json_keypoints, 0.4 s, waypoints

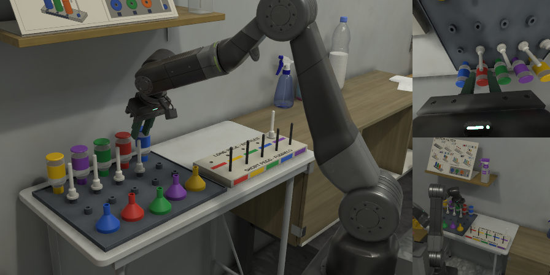R 694 12 145, 42 -8 -91, 18 98 0, 28. Base. Camera -124 902 641, 51 -76 -39, -82 -57 2
{"arm": {"points": [644.0, 20.8, 253.7, 689.9, -11.9, 145.1, 698.5, 35.0, 145.1]}, "base": [0.0, 0.0, 0.000]}

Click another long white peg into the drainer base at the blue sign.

{"arm": {"points": [655.0, 19.4, 199.8, 700.9, -13.3, 91.2, 709.5, 33.6, 91.2]}, "base": [0.2, 0.0, 0.000]}
